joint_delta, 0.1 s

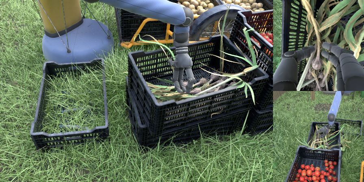R joints 83 18 -107 65 -70 -38 -16, 1032 -211 390, 47 -42 -78, -75 29 -60, 22, tips 0 -23 176, 15 21 178, -15 21 178. Torso joints 314. Camera 1357 -1058 1251, -42 57 -71, 79 61 2

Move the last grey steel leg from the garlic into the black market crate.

R504502504511488498510501t500500500i500500500m500500500
